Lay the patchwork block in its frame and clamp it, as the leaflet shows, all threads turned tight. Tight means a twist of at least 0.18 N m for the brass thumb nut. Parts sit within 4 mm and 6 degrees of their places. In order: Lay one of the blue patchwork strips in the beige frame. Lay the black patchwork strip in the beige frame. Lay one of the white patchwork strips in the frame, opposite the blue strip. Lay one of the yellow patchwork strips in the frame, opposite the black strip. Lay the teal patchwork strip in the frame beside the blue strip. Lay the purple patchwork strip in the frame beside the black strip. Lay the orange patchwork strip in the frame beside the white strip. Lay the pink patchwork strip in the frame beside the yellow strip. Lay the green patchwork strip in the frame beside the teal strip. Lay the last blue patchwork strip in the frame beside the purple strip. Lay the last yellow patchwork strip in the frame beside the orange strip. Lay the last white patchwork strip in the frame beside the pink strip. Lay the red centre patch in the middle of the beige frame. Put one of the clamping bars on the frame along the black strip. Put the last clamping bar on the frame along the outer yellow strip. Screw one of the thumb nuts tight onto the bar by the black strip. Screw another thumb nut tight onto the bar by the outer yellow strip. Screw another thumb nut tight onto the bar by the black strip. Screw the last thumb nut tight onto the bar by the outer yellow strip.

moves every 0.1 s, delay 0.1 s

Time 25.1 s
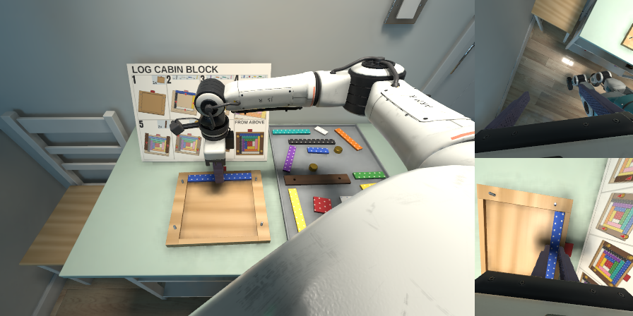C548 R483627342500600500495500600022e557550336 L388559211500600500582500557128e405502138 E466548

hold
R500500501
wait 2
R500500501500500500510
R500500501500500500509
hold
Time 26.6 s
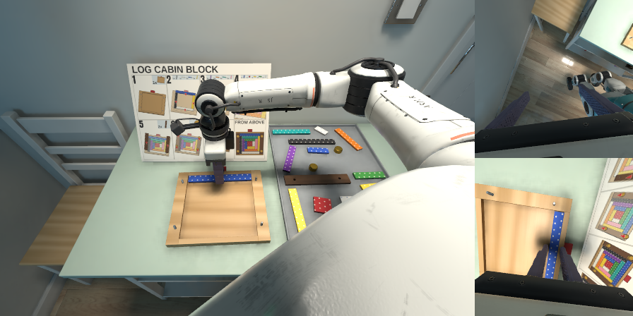C548 R483627343500600500495500600031e557550336 L388559211500600500582500557128e405502138 E466548

R501483500
R509478502
R520478504
R533483507500501500500e533488495
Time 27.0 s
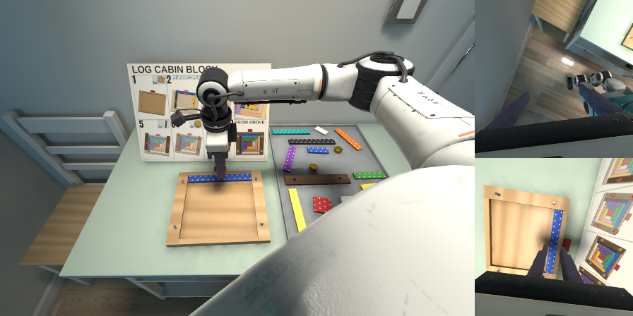C548 R486620343500600500495500600031e559548336 L388559211500600500582500557128e405502138 E466548

R544489510e542489491
R550495512
R552499513500501499500
R552500516
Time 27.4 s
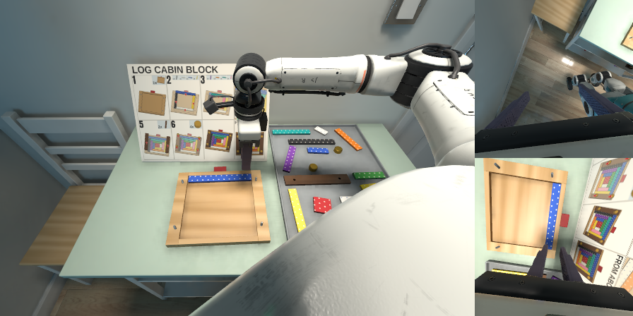C548 R503618348500600500497500600031e574546332 L385561212500600500582500557128e402505139 E466548

R552500518
R551500521499501500500
R549500524
R547500527500501499500
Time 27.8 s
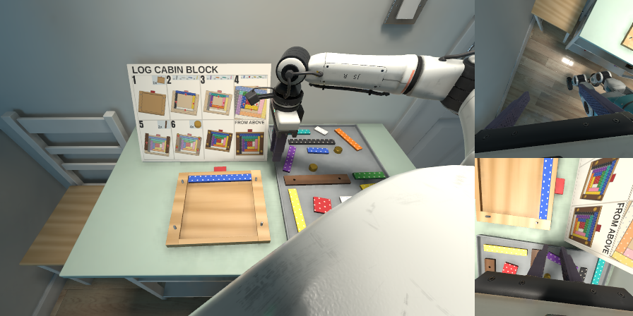C548 R531615358499600500498500600031e597541325 L391558213500600500582500557128e408501141 E466548

R545500530
R543500533500501500500
R541501535501501500503
R540503536501501499500
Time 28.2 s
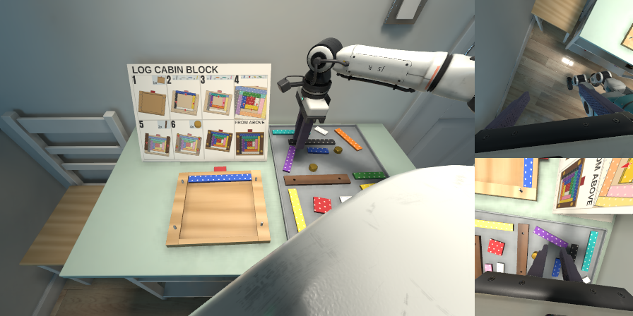C548 R551615372499600499499501600031e604540320 L391558213500600500582500557128e408501141 E466548

R537505535
R530511529
R521517521501501500500
R511519512e495500505
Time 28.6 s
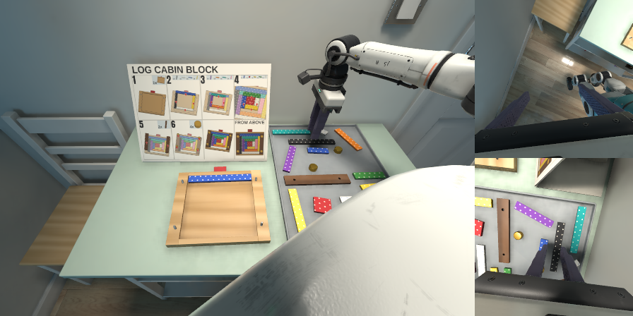C548 R567619386500600499499501600034e605541321 L394558212500600500582500557128e411502140 E466548

R504518504e496499504
R500510501e498502502
R500505500
hold
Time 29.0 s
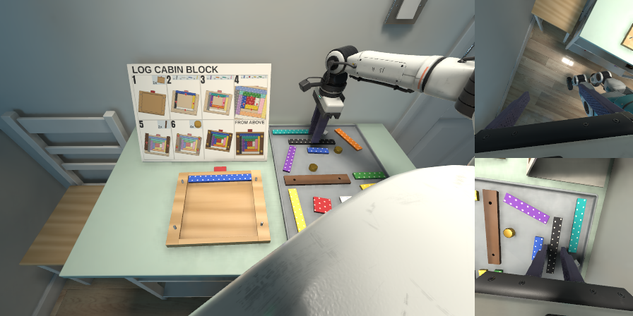C548 R563626386500600500500500600034e597542321 L388559211500600500582500557128e405502138 E466548

hold
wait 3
R500504500
R500508500
R500511500
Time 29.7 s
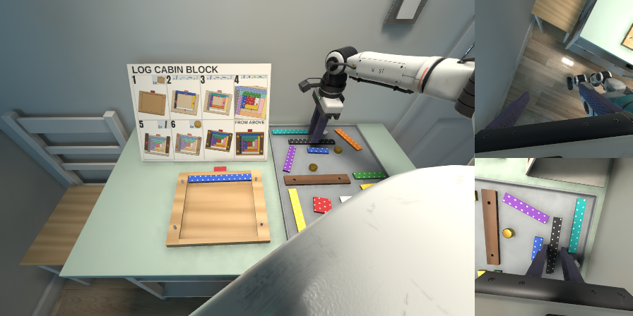C548 R563626386500600501500499600034e597543321 L388559211500600500582500557128e405502138 E466548

R500510500
R500506499
hold
R500500500
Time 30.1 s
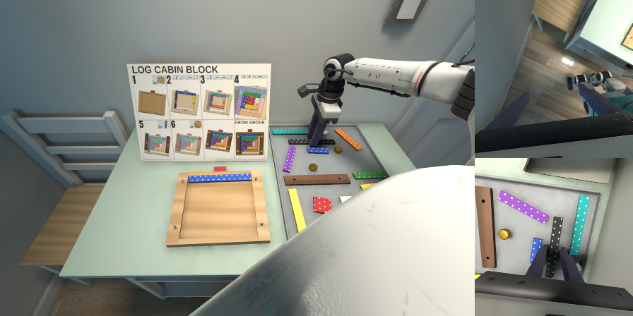C548 R563630386500600500500500600034e597544321 L388559211500600500582500557128e405502138 E466548

R500500501500500500466
hold
hold
hold
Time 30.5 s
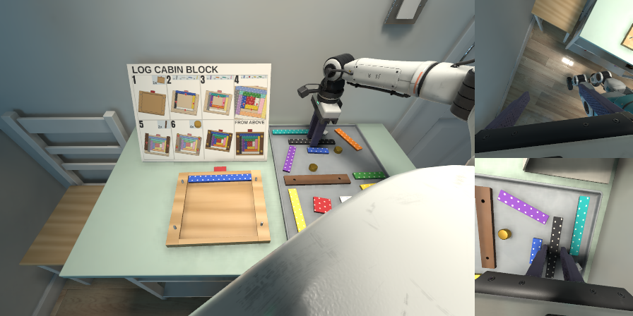C548 R563630386500600500500500600034e596544321 L388559211500600500582500557128e405502138 E466548

hold
hold
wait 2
R500492500
R499483499
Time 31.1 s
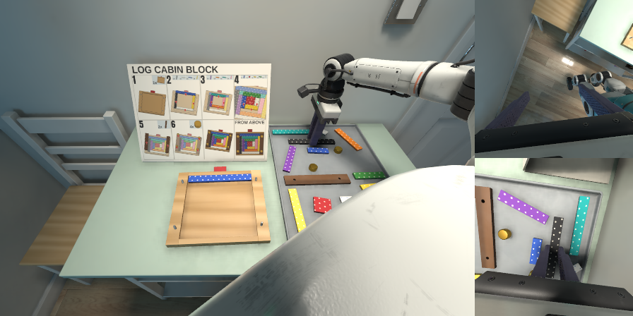C548 R563630386500600500500500600022e596544321 L388559211500600500582500557128e405502138 E466548

R497476494500504500500
R495474487499508500500
R491477477499511500500
R486483467500514500500
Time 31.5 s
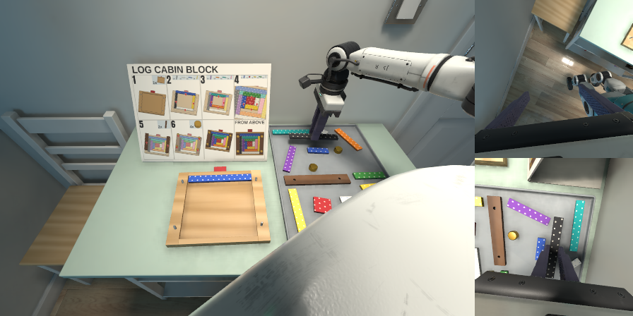C548 R562621383500600500506500600022e599541319 L388559211500600500582500557128e405502138 E466548

R481490458500516500500
R478496453499517500500
R473500454499518500500
R468500457499519501500
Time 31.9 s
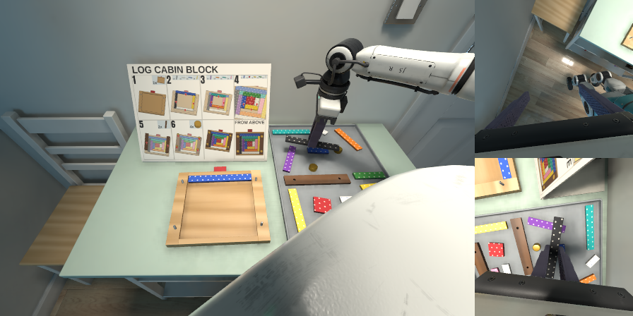C548 R553618366501600501529499596022e605542312 L385561212500600500582500557128e402505139 E466548

R463500461499518501500
R460501464499518501500
R457501468499518500500
R454500471499518500500e476505523
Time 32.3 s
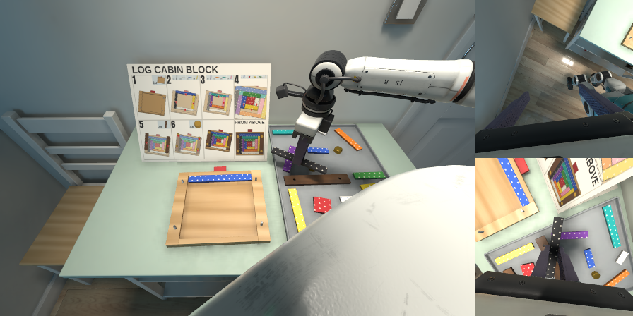C548 R538618349500600501554499584022e604542313 L385561212500600500582500557128e402505139 E466548

R453500474499518501500e470503525
R452500477500519501500
R451500479500519501500
R450500481499518500500
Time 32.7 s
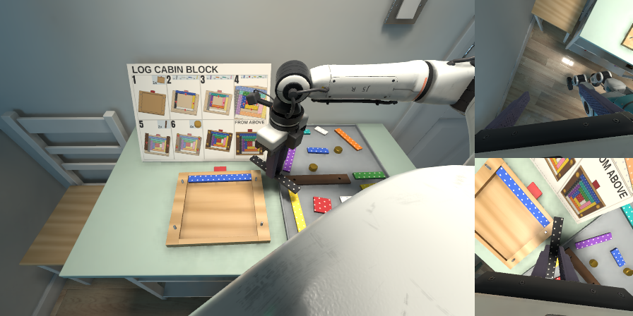C548 R519616337500600500575499567022e593542324 L388559211500600500582500557128e405502138 E466548

R450500482499518500500
R449500483500519501500
R449500483501519501500
R449500483500518501500e449502511
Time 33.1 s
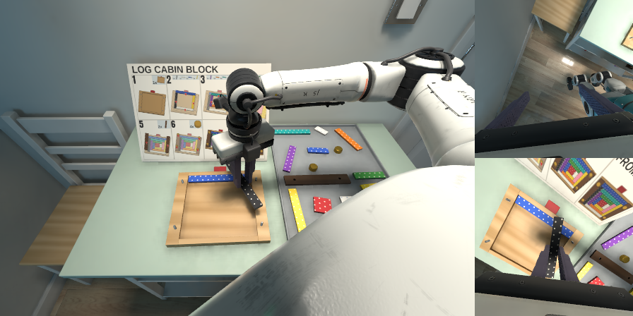C548 R497616329501600500590500544022e572545334 L388559211500600500582500557128e405502138 E466548

R450501483500518501500e449501507
R451501484500518500500e450504503
R455505485500516500500
R462508487500513501500
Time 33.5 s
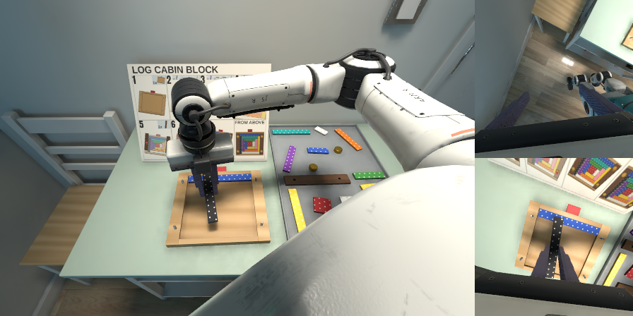C548 R481616323501600500598499518022e554546338 L394558212500600500582500557128e411502140 E466548

R476511492500508501500
R488512497
R496508499
R499504499
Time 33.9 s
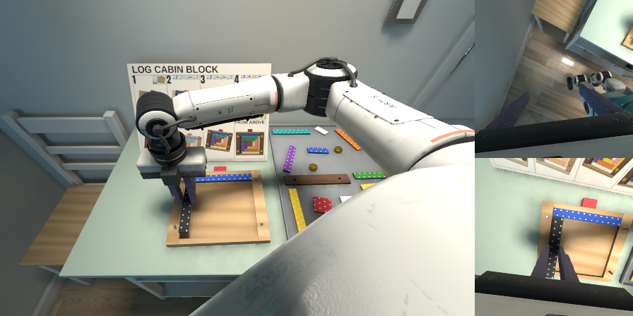C548 R462623318501600500600499504022e535553335 L385561212500600500582500557128e402505139 E466548

R500501500
hold
hold
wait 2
R500503500
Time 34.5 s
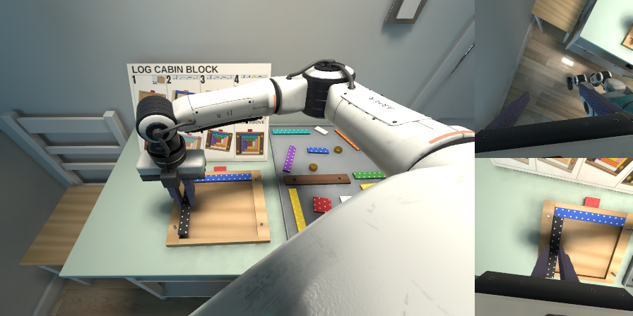C548 R463621317500600500600500505022e536551335 L388559211500600500582500557128e405502138 E466548

R500507500
R500510500
R500510500
R500508500
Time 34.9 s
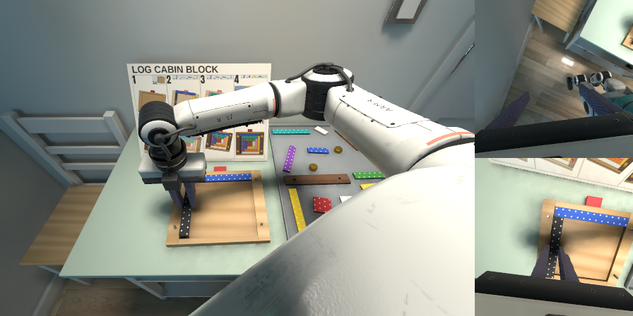C548 R463625317500600500600500505022e536552335 L388559211500600500582500557128e405502138 E466548

R500506500
R499504500
R499503500
R499501500
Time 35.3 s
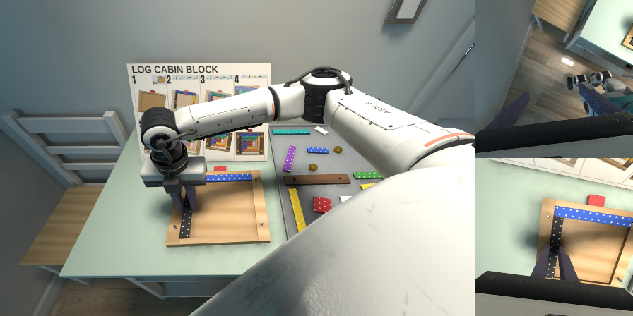C548 R463627317500600500600500505022e536553335 L388559211500600500582500557128e405502138 E466548

R499500500
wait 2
R499500500500500500510
R500500500500500500509
hold
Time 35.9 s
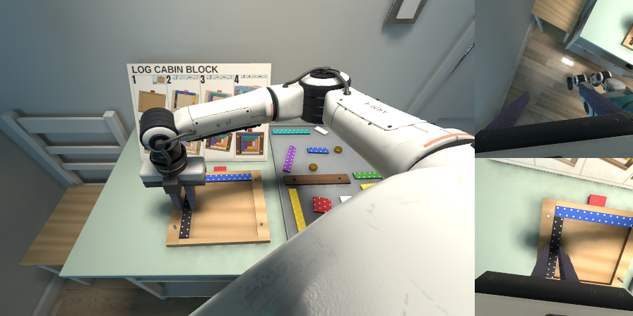C548 R463627317500600500600500505022e535553334 L388559211500600500582500557128e405502138 E466548

hold
hold
R500500500
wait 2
R500492500
R502483500
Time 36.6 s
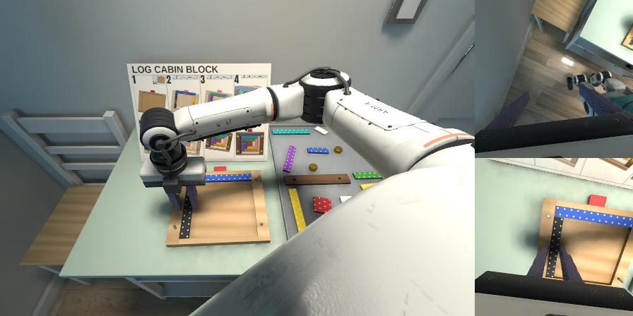C548 R463627317500600500600500505031e536553334 L388559211500600500582500557128e405502138 E466548

R509478501501497500500
R519478502500493500500
R532483504500488500500
R543489505500485500500
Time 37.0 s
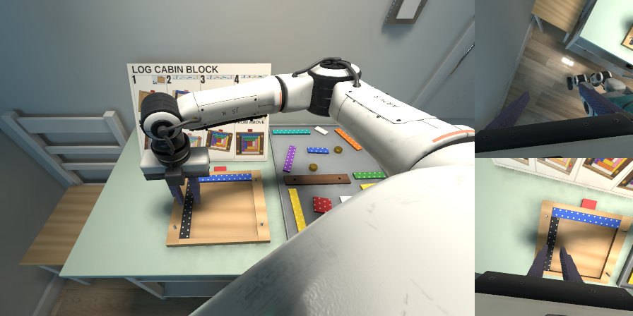C548 R465621318500600500600500509031e538552336 L385561212500600500582500557128e402505139 E466548

R550495505500484500500
R553499505500484499500
R554500505499483499500
R554500505499483499500
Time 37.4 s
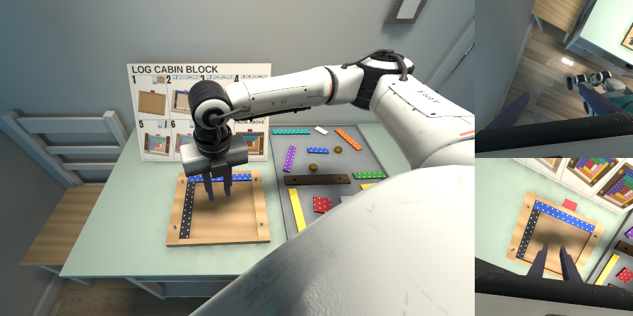C548 R488616320499600501594500533031e561547336 L388559211500600500582500557128e405502138 E466548

R553501505500483499500
R553501504500484499500
R554500504500484499500
R554500504500483499500
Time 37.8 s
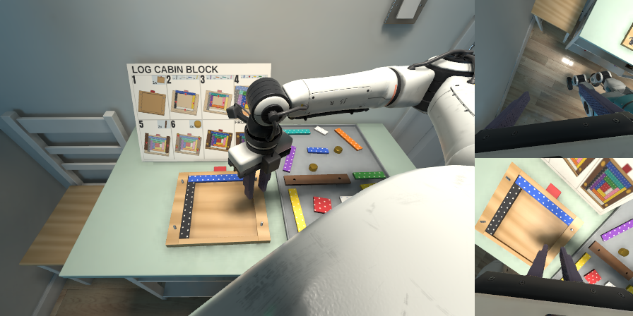C548 R511616322500600500583500556031e586544328 L388559211500600500582500557128e405502138 E466548

R554500504500483499500
R554500503499483499500
R554500503499483499500
R553500503500483500500
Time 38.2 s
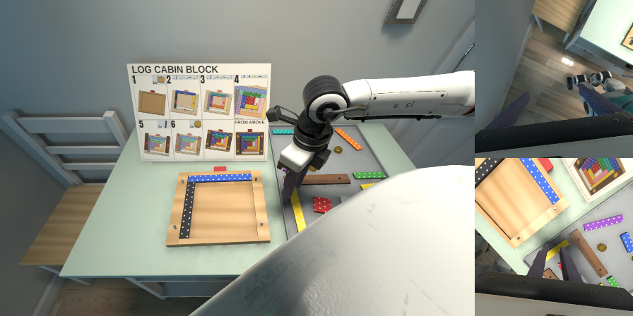C548 R538616324500600500564500577031e612537305 L388559211500600500582500557128e405502138 E466548

R554500502500483500500e531489447
R554500501500483499500
R553500501500483499500
R554500500500483499500
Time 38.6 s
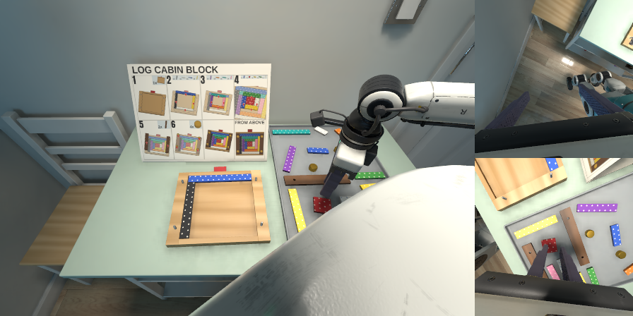C548 R562615327499600500546500589031e625533289 L391558213500600500582500557128e408501141 E466548

R554500500500483500500
R554501499500483499503e505492461
R553503500500483499500e503495466
R550505500500483499500e501496474
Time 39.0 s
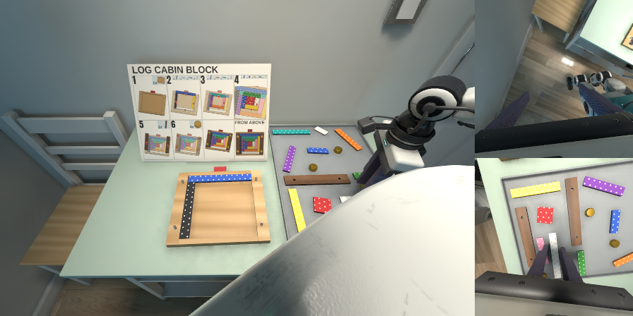C548 R585615327500600500522500598031e630528269 L391558213500600500582500557128e408501141 E466548

R541511500500485499500e500498485
R529517500500488500500e500500493
R515519500e500501500
R505517500500498499500e501502503
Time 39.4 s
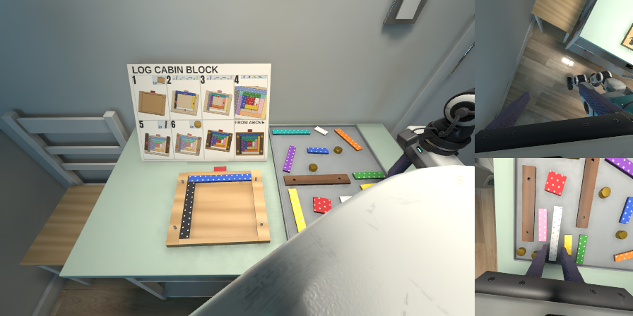C548 R603620327499600500500500600034e630527261 L391558213500600500582500557128e408501141 E466548

R501510500
R500504501
hold
hold
